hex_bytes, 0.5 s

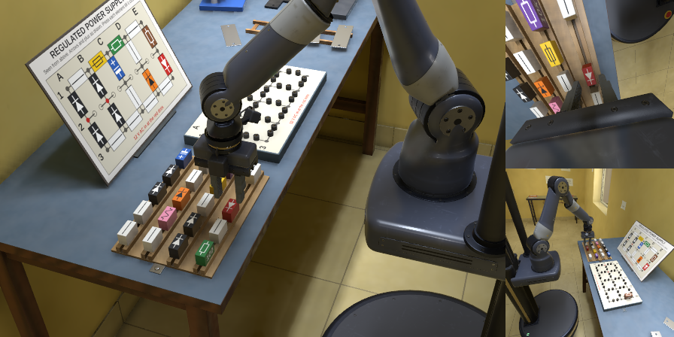R -81 850 988, 1 100 1, 93 0 -36, 36. Base. Camera 909, -3 62 78, 100 4 0

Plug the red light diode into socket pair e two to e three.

8097FB830800800800ACE800800800
